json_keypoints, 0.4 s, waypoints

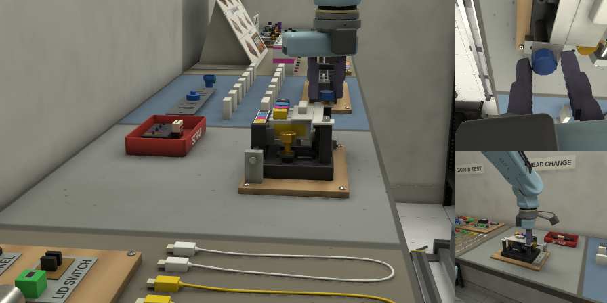R 384 -38 959, 0 0 -100, 95 31 0, 27. Base. Camera 406 961 1141, 13 -95 -27, -99 -14 -1
{"arm": {"points": [384.1, -37.3, 1079.4, 361.8, -44.7, 959.4, 406.5, -30.3, 959.4]}, "base": [0.0, 0.0, 0.000]}

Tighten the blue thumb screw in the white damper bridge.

{"arm": {"points": [388.7, -40.6, 1079.5, 372.4, -57.4, 959.5, 405.6, -24.2, 959.5]}, "base": [0.0, -0.1, 0.000]}
